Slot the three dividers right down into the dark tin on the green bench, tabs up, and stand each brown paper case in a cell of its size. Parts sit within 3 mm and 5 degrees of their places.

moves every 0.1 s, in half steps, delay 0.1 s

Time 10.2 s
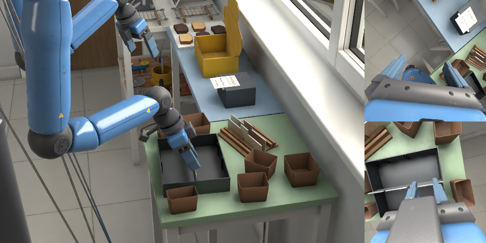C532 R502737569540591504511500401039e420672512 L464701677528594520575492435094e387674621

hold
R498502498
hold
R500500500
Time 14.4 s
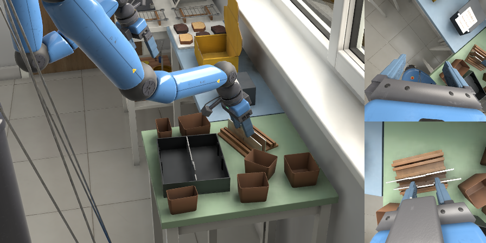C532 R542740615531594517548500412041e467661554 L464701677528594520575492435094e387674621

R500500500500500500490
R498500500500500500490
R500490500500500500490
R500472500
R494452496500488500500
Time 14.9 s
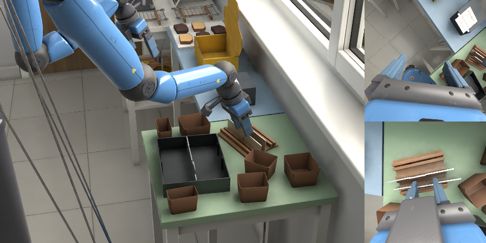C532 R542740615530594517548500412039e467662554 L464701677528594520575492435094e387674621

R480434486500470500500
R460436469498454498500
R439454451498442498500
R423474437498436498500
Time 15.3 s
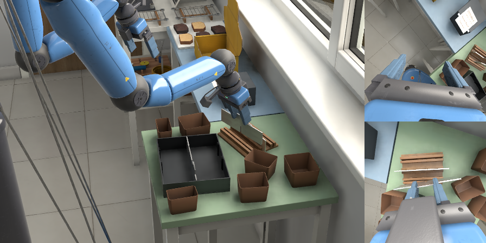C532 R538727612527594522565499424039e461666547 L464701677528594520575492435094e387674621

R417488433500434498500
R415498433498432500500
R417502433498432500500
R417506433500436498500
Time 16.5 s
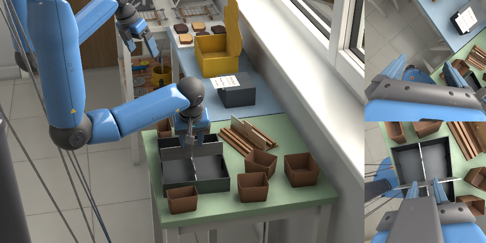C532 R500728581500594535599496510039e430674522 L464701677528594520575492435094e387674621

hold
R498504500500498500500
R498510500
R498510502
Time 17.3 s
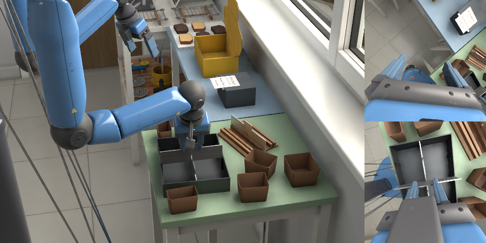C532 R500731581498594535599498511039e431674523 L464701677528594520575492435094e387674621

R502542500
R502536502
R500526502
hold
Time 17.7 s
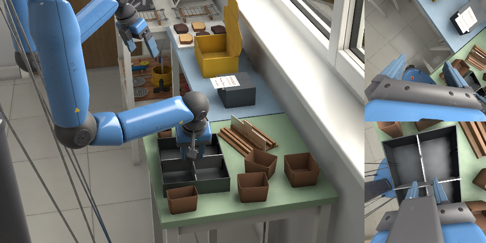C532 R500740581496594535599500511039e432674524 L464701676528594520575492435094e387674621

R498502500
hold
hold
R500500502500500500515
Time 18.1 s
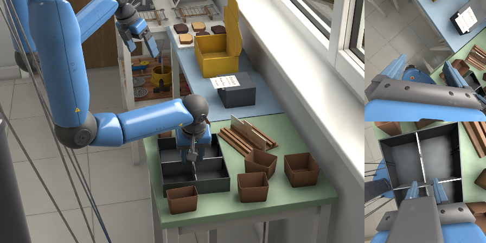C532 R500741581496594535599500511039e432674524 L464701677528594520575492435094e387674621

hold
hold
hold
hold
hold
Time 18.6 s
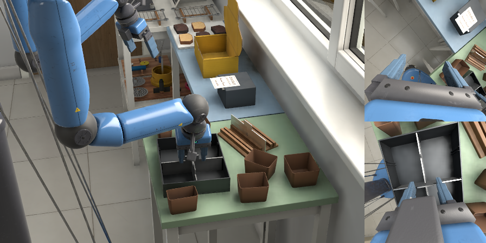C532 R500741581496594535599500511054e433674524 L464701677528594520575492435094e387674621

R500496498
R500482498
R502468502
R512464512
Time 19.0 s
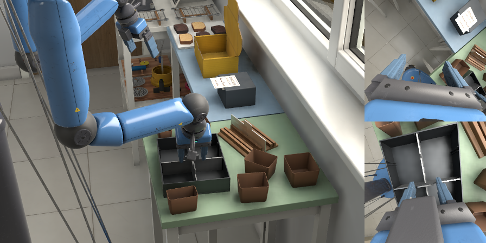C532 R500741581496594535599500511054e432674524 L464701677528594520575492435094e387674621

R526466526500502500500
R547476545500516500500
R565488559500532500500
R573496565500548500500
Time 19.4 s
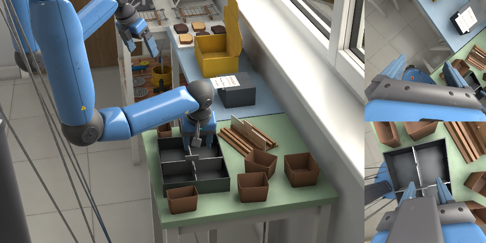C532 R506733587498594535600500506054e438674527 L464701676528594520575492435094e387674621

R573498563500560500500
R571498561500564500500
R569498561500566500500
R569498561500566500500
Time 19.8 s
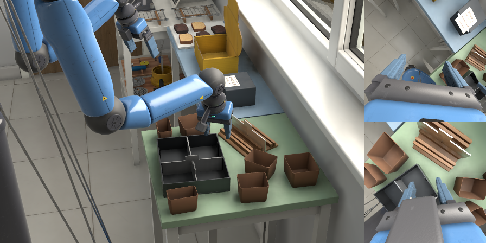C532 R522732601512594532594500465054e450672536 L464701677528594520575492435094e387674621

R571498561502564498500
R571500559502564498500
R565502555500558500500
R549504543500538500500
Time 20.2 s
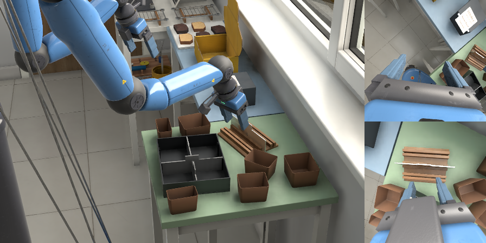C532 R538733614526594523566500425054e462665549 L464701677528594520575492435094e387674621

R534506528500518500500
R516504514500506500500
hold
hold
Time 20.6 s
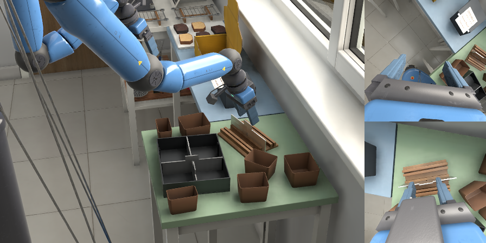C532 R546734622530594517551500414054e471657559 L464701677528594520575492435094e387674621

hold
R500514500
R500530500502502500500
R498534498
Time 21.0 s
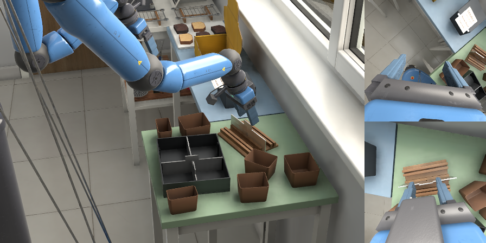C532 R546735621530594518551500414054e472657559 L464701676528594520575492435094e387674621

R498526498
R498514498
hold
hold
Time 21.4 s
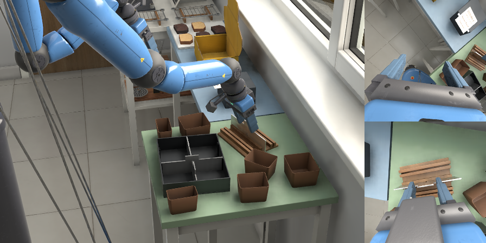C532 R546740621530594518550501413054e473656560 L464701677528594520575492435094e387674621

R500500500
hold
hold
R500498500500500500460
R500498500500500500460
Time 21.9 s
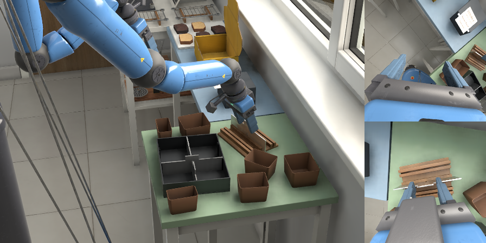C532 R546741621530594518550501413054e473656560 L464701677528594520575492435094e387674621

R498500500500500500460
R500500500500500500460
R500500500500500500490
R500500500500500500490
R500496500500500500490
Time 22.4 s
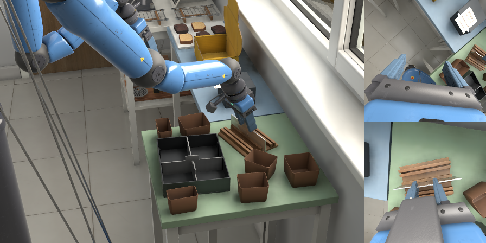C532 R546741621530594518550501413039e473656560 L464701677528594520575492435094e387674621

R500482500
R498464498500496500500
R486444494500480500500
R470432488498462498500
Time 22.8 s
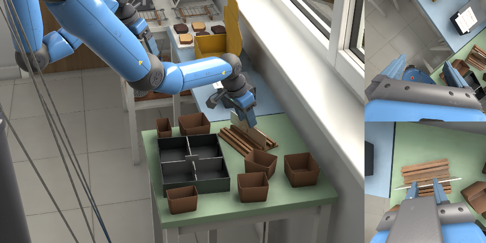C532 R545735621529594519553501415039e471658559 L464701677528594520575492435094e387674621

R442442475498448498500
R420460465498440498500
R409480459500436498500
R405494457500434498500
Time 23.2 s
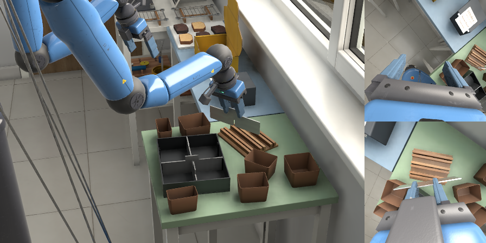C532 R532724615522593528582498443039e460666548 L464701677528594520575492435094e387674621

R403502457498434500500
R405502457498434500500
R407506457500436498500
R413512459500444498500
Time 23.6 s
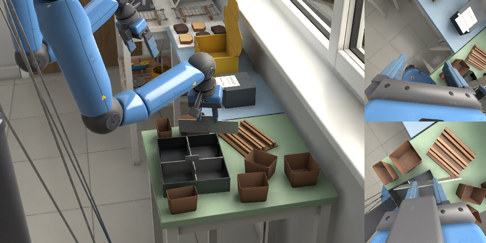C532 R511724605507593535599497488039e447672535 L464701677528594520575492435094e387674621

R434518467500466500500
R460520479500486500500
R482512492
R494504498
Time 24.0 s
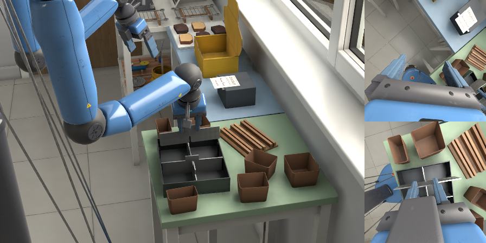C532 R498728599500593536599496510039e437674527 L464701676528594520575492435094e387674621

hold
hold
R500508500500500502500
R500514500
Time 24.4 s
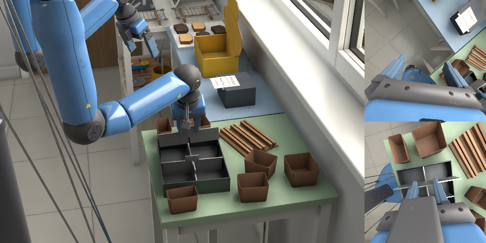C532 R498728599500593536599496510039e437674527 L464701677528594520575492435094e387674621

R500514500500500502500
R498512500
R500514500500500504500
R500522500498500506500
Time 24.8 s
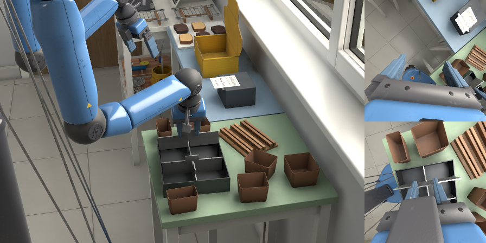C532 R498731599498594535599498511039e437674527 L464701677528594520575492435094e387674621

R500534500
R502542500500500502500
R502536500
R500526500
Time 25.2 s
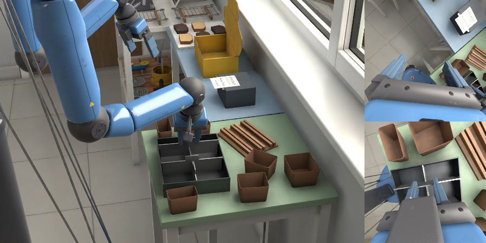C532 R498739599495594535599501510039e439674529 L464701676528594520575492435094e387674621

R500514500
hold
hold
hold
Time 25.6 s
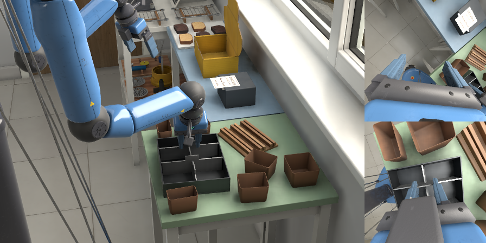C532 R498741599496594535599501510039e440673529 L464701676528594520575492435094e387674621

R498504500500500500515
hold
hold
hold
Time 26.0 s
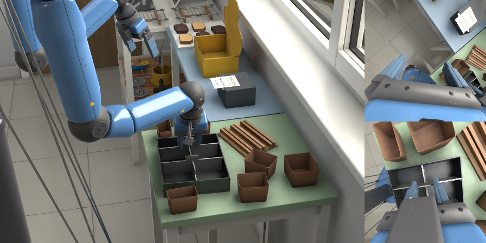C532 R498741599496594535599501510041e439674529 L464701676528594520575492435094e387674621

R502498500
R502482500
R500468502
R494466514500500502500
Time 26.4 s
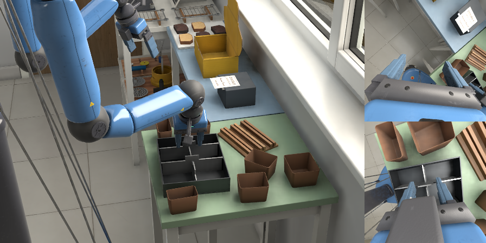C532 R498739599496594535599501510054e439674529 L464701677528594520575492435094e387674621

R482474532498498504500
R469484558498496504500
R457492579498494506500
R453498589496494506500
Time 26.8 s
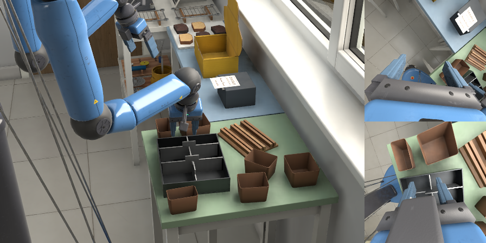C532 R493735609493594534599503512054e441673531 L464701676528594521575492435094e387674621

R455504585496494506500
R465510566
R477512540
R490508518
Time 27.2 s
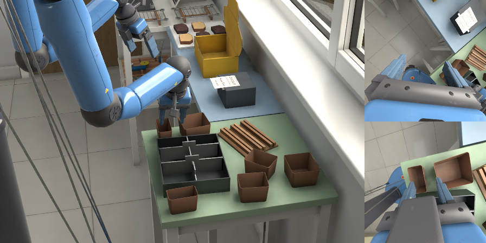C532 R485736625489594531599507515054e445671541 L464701677528594520575492435094e387674621

hold
hold
hold
hold
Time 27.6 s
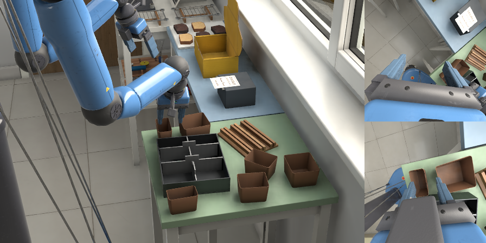C532 R484737626488594531599507515054e446671543 L464701676528594520575492435094e387674621

hold
R498500500
R498500500500500502462
hold
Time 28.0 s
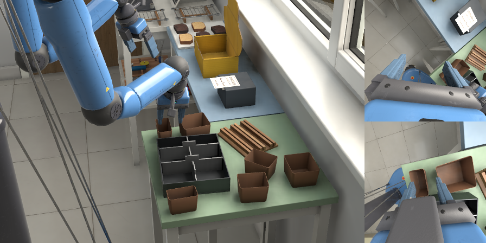C532 R484737626488594531599507515054e446671542 L464701677528594520575492435094e387674621

hold
hold
hold
hold
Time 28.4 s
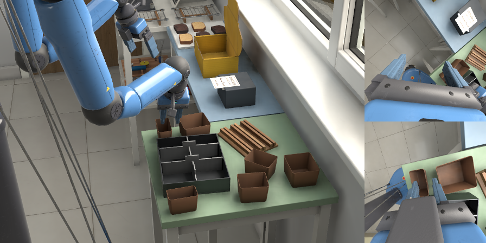C532 R484737626488594531599508515029e446671543 L464701677528594520575492435094e387674621

hold
hold
R500506500
R500516498500498500500
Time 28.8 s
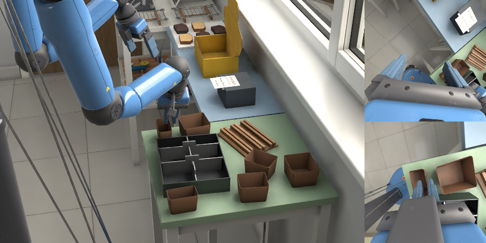C532 R484737626488594531599508515016e446671543 L464701677528594520575492435094e387674621

R500520498
R500520500
R500516500
hold
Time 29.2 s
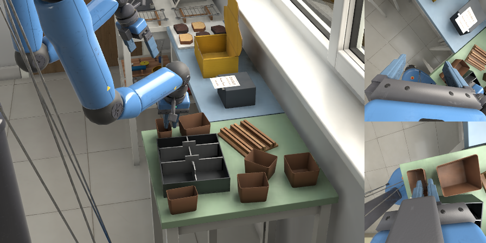C532 R484741626487594531598508516016e446671543 L464701677528594520575492435094e387674621

hold
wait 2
R498500500500500500496
hold
hold
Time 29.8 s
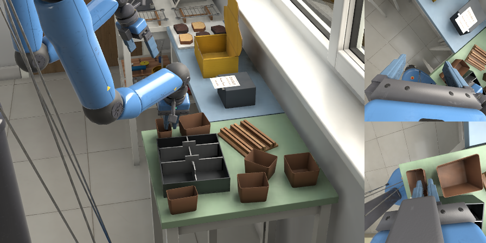C532 R484742626487594531598508516016e446671543 L464701677528594520575492435094e387674621

hold
R500498500500500500497
hold
R500500500500500500497
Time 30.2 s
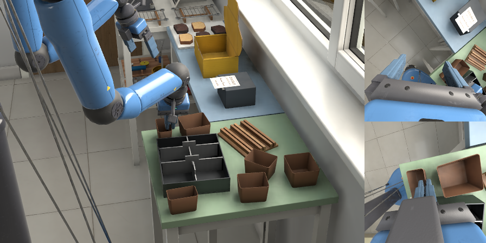C532 R483742626487594531598508516007e446671543 L464701677528594520575492435094e387674621

hold
R500496500
R502480500500506500500
R502462498500518500497
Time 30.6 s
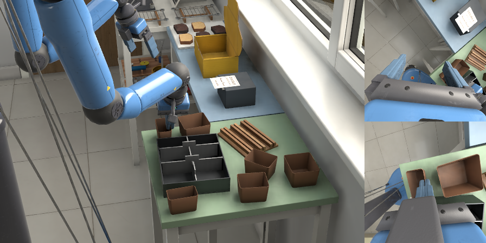C532 R484742626487594531598508516002e446671543 L464701677528594520575492435094e387674621

R506450498500538500500
R510446496500556500500
R516448490500564500505
R520452482500564500500
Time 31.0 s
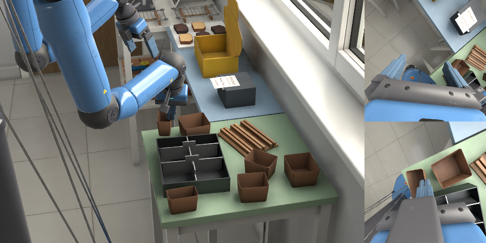C532 R485731626496594533599508489001e443672539 L464701677528594520575492435094e387674621

R530464472500566500500
R538478464500566500500
R543492459500566500500
R545498459500566500500
